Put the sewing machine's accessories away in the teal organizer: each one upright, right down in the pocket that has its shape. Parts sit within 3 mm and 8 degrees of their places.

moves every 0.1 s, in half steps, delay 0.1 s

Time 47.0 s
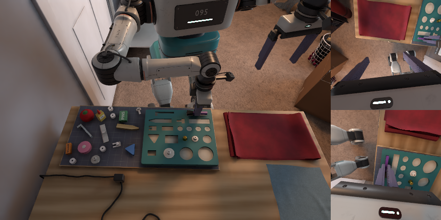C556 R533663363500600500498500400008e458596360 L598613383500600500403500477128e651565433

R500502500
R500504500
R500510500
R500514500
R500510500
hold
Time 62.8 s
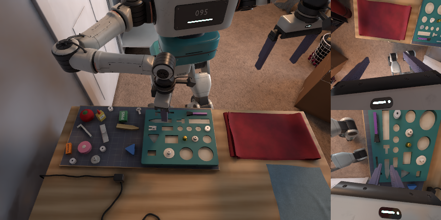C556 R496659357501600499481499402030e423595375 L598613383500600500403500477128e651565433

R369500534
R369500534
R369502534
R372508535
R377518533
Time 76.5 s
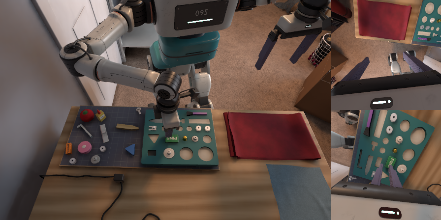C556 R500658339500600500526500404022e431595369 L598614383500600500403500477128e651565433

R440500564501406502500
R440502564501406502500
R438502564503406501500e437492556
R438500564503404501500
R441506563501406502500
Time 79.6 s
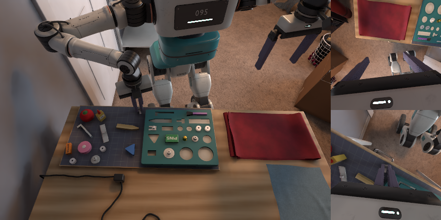C556 R470669372500600500594500534011e401596400 L598613383500600500403500477128e651565433

R500500500
hold
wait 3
R500476500
R502454499500502500500
R507444497500510500500
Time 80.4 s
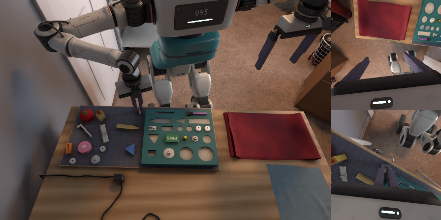C556 R470667372500600500594500534011e401596400 L598613383500600500403500477128e651565433

R521446494500524500500
R543462484500550500500
R564480476502574499500e550490426
R575492472502588499500e561490423 Le498496501
R579498472500592500500e565496426
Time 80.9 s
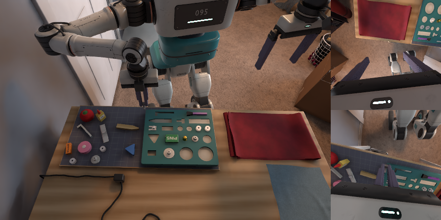C556 R479655368500600500600500498011e408593389 L598613383500600500403500477128e651564433

R582500473499594498500e569498435
R582500473499596498500e567498442
R581502471499596498500e574496448
R581504471497596499500
R577518473497592499500
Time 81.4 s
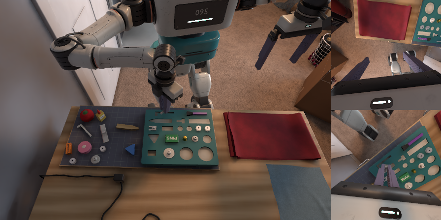C556 R501655361499600501561501420011e428592371 L598613383500600500403500477128e651564433

R569532474499584498500
R549536482499560498500
R529530490499534498500
R511516495499514498500
R501506497
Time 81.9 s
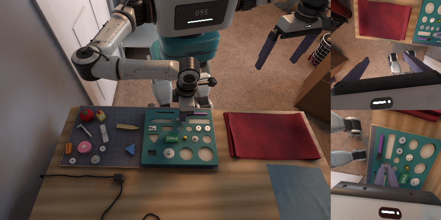C556 R517662355500600500500500400011e443595364 L598613383500600500403500477128e651564433

hold
R499500503500500500500
hold
R500500500
hold
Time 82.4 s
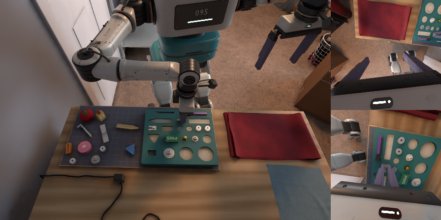C556 R518663355500600500498500400011e443596364 L598613383500600500403500477128e651564433

hold
R500504500
R500508500
R500512500
hold
hold
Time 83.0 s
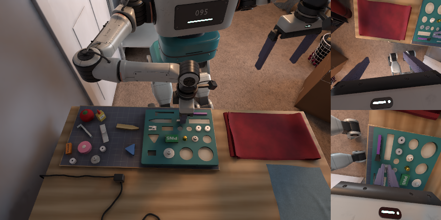C556 R518665355500600500499500400011e443597364 L598613383500600500403500477128e651564433

R499500498
hold
hold
hold
R500500500500500500510
R500500500500500500507
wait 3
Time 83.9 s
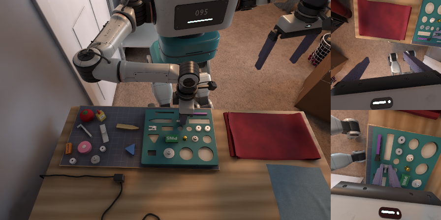C556 R517665355500600500499500400018e443597364 L598613383500600500403500477128e651564433

hold
R500490500
R500474500
R493464499500500500504
R482464492
R454474478
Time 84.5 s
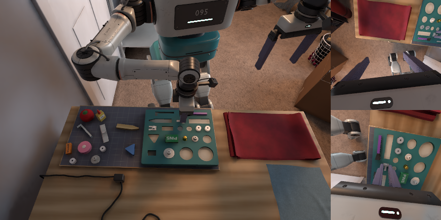C556 R517660354500600500499500400018e442595364 L598613383500600500403500477128e651564433

R421488461
R395498450
R382502445e420498548
R380500443e427496549
R379500442e440498548
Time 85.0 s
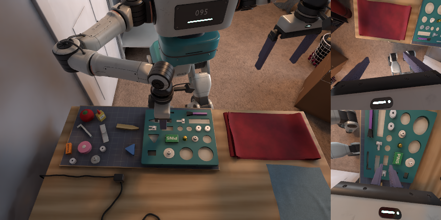C556 R494657344501600501499501400022e425593373 L598613383500600500403500477128e651564433

R379500442e449500545
R380500443e459500538
R381500443e470500532
R381500443e478500524
R382508445e485502515
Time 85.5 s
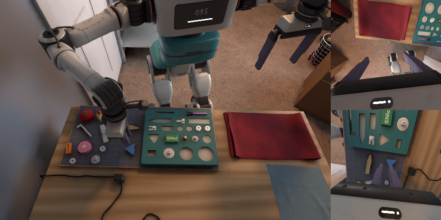C556 R461657328501600501499501400022e412593384 L598614383500600500403500477128e651564433

R387522447e492504507
R408530455
R443530471
R474524485
R493512494
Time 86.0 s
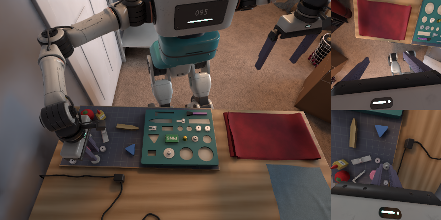C556 R434662316501600501498501400022e410595386 L598613383500600500403500477128e651564433

hold
hold
hold
hold
R499510498
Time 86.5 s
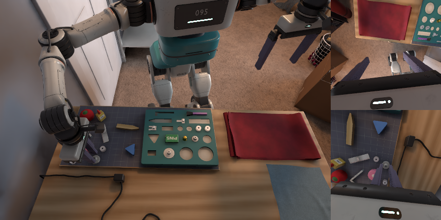C556 R433664315500600500499500400022e410595386 L598613383500600500403500477128e651564433

R501520497
R502524499
R500520500
R500510500
hold
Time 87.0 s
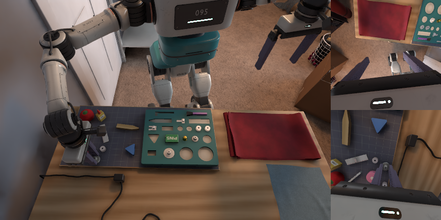C556 R433668315500600500499500400022e410596386 L598613383500600500403500477128e651564433

hold
R500500500498500501486
hold
hold
hold
hold
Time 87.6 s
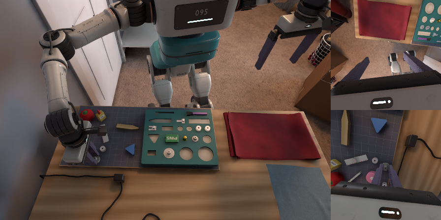C556 R434668315500600499499499400022e410596386 L598613383500600500403500477128e651564433

hold
hold
R500500500502500499496
hold
R500500500500500500500
hold
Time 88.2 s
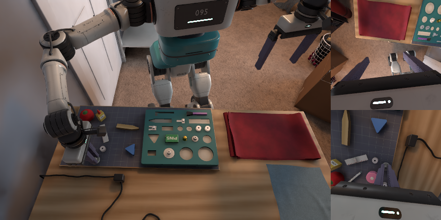C556 R434668315500600500499500400012e411596386 L598613383500600500403500477128e651564433

hold
hold
hold
R503476501
R510450503
R537434506
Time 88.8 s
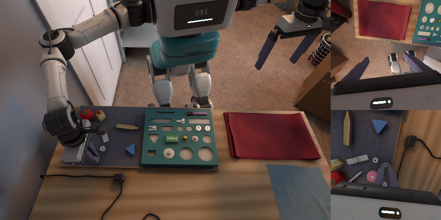C556 R434665315500600500499500400012e410596386 L598613383500600500403500477128e651564433

R572432512
R603442518
R624458523
R633478523e542484461
R634492525e551488455
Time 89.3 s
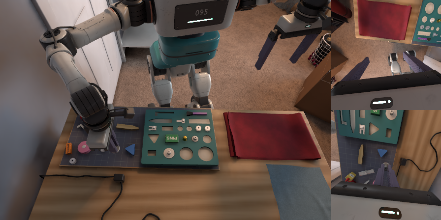C556 R459650319500600500499500400012e415592381 L598613383500600500403500477128e651564433

R634500525
R633502523
R633502523
R633500523
R633500523
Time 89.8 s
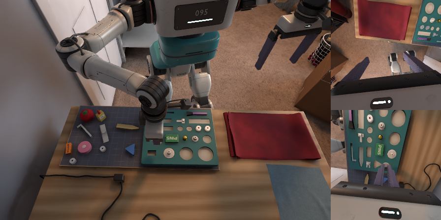C556 R496650326499600500499500400012e432590369 L598613383500600500403500477128e651564433

R633500523
R633508523
R628518523e600500481
R610536520e591508489 Le501504497
R584552515
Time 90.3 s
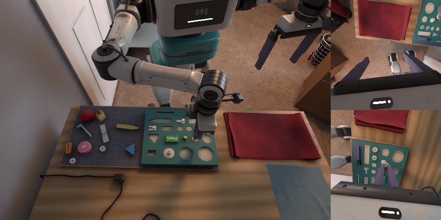C556 R532652332499600500499500400012e460590360 L598613383500600500403500477128e651564433

R549552508
R518538501
R502522499
hold
hold
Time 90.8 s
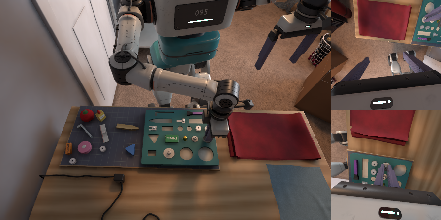C556 R541663334500600500498500400012e470595359 L598613383500600500403500477128e651565433

hold
R500500500
R500504500
R500510500
R500514500
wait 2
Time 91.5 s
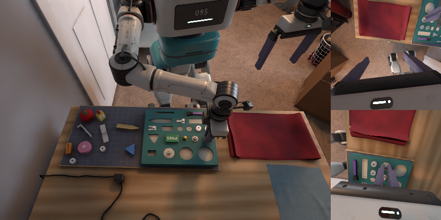C556 R541664334500600500499500400012e470596359 L598613383500600500403500477128e651565433

hold
R500500500500500500510
R500500500500500500506
hold
hold
hold
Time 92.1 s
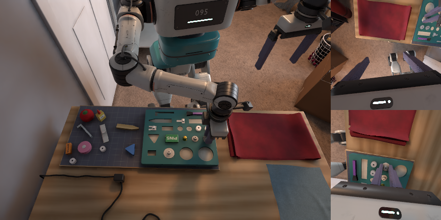C556 R541665334500600500499500400018e470596359 L598613383500600500403500477128e651565433

hold
R498490501
R496470502
R478454498500506500512
R446452494500514500500
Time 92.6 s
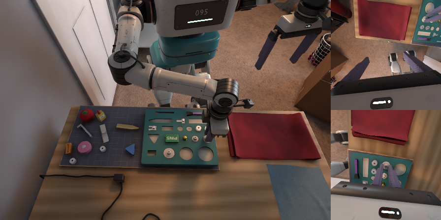C556 R540660334500600500498500400018e470595359 L598613383500600500403500477128e651565433

R409464490500522500500
R381480490500528500500
R368492489500532500500
R364498489503534501500
R364502489503534501500
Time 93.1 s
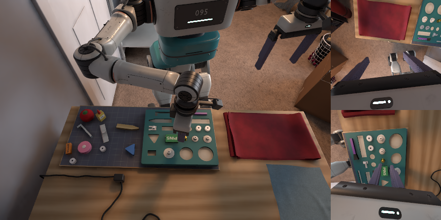C556 R511653331501600499473499404030e446591363 L598613383500600500403500477128e651565433

R364502489501532502500
R364500489501532502500
R365500488501534502500
R365504488500534500500e431494559
R364508489500532500500
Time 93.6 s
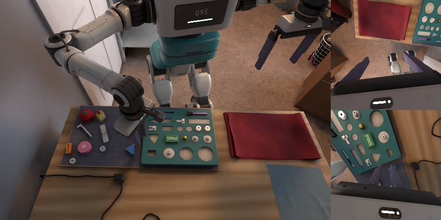C556 R474654328500600500444500417030e420593377 L598613383500600500403500477128e651565433

R367520487501532502500
R373542490501530502500
R397550490501524502500
R435542494500516500500
R468528496498508501500
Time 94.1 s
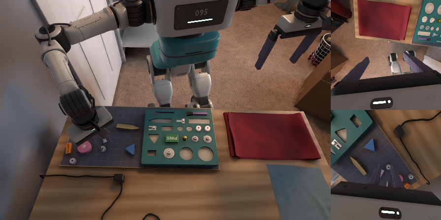C556 R441663325501600500424501435030e406594391 L598613383500600500403500477128e651565433

hold
hold
hold
hold
R500510500
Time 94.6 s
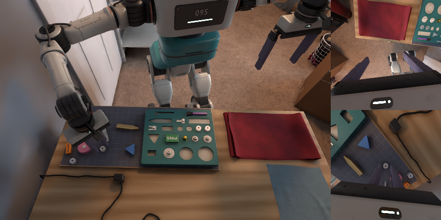C556 R439665325500600500423500437030e405595393 L598613383500600500403500477128e651565433

R500518500
R500520500
R502516499
R502510499
hold
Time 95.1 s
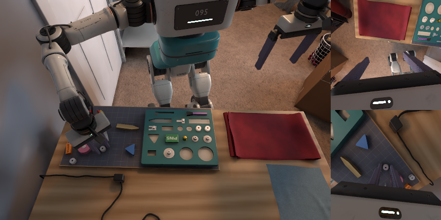C556 R439669325500600500423500436030e405596393 L598613383500600500403500477128e651565433

hold
R500500500500500500483
hold
hold
hold
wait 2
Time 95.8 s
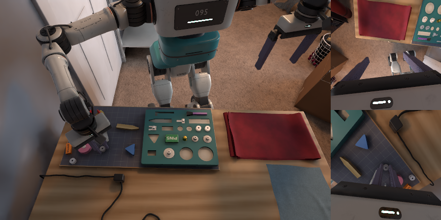C556 R439669325500600500423500436019e405596392 L598613383500600500403500477128e651565433

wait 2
R503474501
R510450503
R539436510500498500500
R572434518502494499500
R602446523503490501500
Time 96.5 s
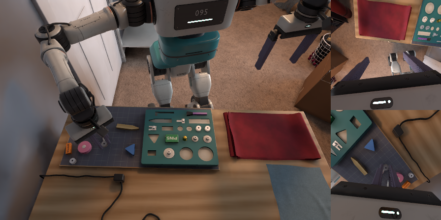C556 R445658327500600499424500436019e406594392 L598613383500600500403500477128e651565433

R622462530501488502500e536484457
R630480533500488500500e543486452
R632494532501490497500e555492445
R634502532501488497500e562494445
R634502532499488498500e575498441
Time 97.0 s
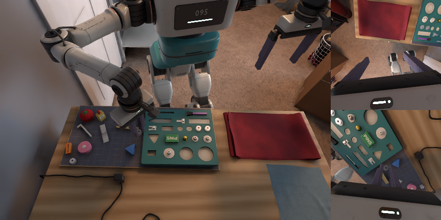C556 R479651335500600500431500428019e416591380 L598613383500600500403500477128e651565433

R632506532500488500500e584504442
R631516530502488499500e593502447
R627536530501490497500
R615548528499490498500
R581546519499492498500
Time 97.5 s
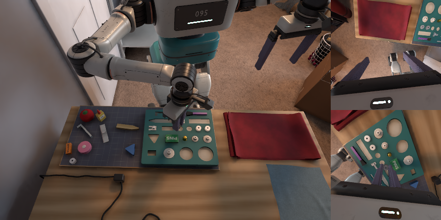C556 R515657343499600500439500421019e441592365 L599614383500600500403500477128e651566433

R546538512
R519522503
L500500500
hold
hold
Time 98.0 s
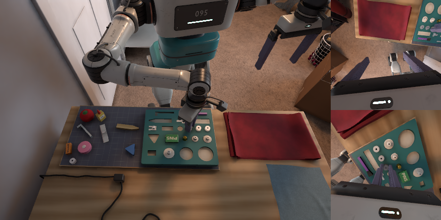C556 R524664346500600500441500419019e451596361 L598613383500600500403500477128e651565433

R500500500500498500500
R500502500
R500508500
R500512500
R500508500
hold
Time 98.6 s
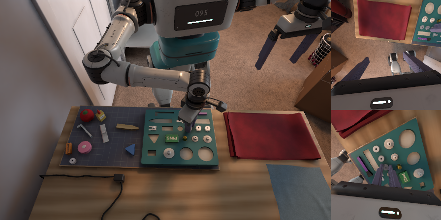C556 R524665346500600500442500419019e451596361 L598613383500600500403500477128e651565433

hold
R500502500500500500510
R500502500500500500507
hold
hold
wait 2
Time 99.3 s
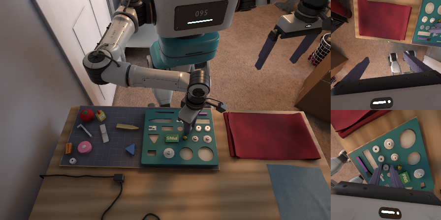C556 R524666346500600500442500419026e451597361 L598613383500600500403500477128e651565433

R498486501
R496466500
R477450492500500500521
R444446480
R409458468
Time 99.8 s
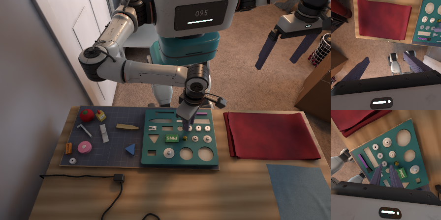C556 R520658344500600500442500419026e449594362 L599613383500600500403500477128e651565433

R384474459
R369492454
R364506452e413498551
R366524453
R373542455
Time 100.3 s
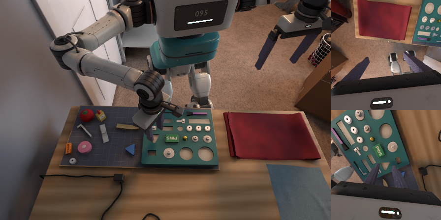C556 R487654333501600500442501419047e426592372 L598613383500600500403500477128e651565433

R397552464
R434546477498502501500
R468528489
R490512496
hold
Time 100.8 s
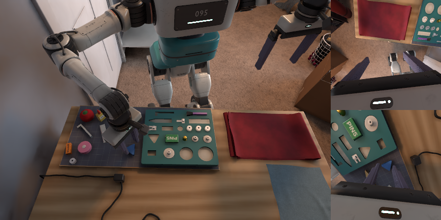C556 R467665326500600500441500419047e415596381 L598613383500600500403500477128e651565433

hold
hold
R500498500
hold
R500498500
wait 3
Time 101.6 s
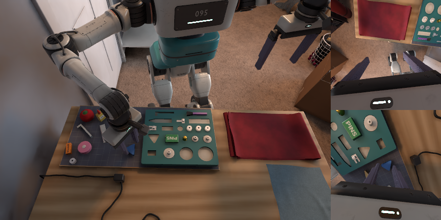C556 R467664326500600500441500419047e415596381 L598613383500600500403500477128e651565433

R502508499
R502518499
R500520500
R498516501
R500510500
hold
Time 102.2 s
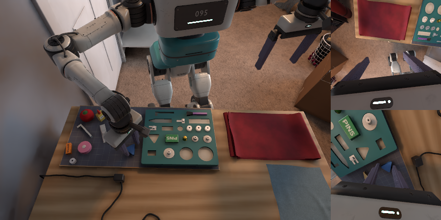C556 R467668326500600500441500419047e415597381 L598613383500600500403500477128e651565433

hold
R501500502500498500483
hold
hold
hold
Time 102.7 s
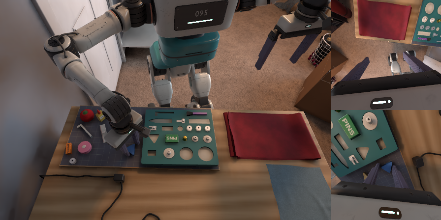C556 R467669326500600500442500419047e415597381 L598613383500600500403500477128e651565433

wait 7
R499502498
hold
hold
hold
R501480502500502500500
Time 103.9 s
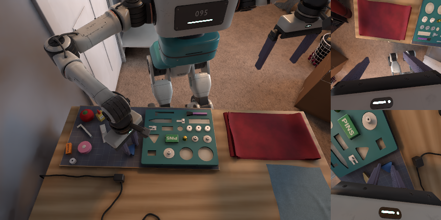C556 R467669326500600500442500419036e416597381 L598613383500600500403500477128e651565433

R501460502500508500500
R508452503500526500500
R515458505500548500500
R521474509500568500500
R525488509502582499500e509492490
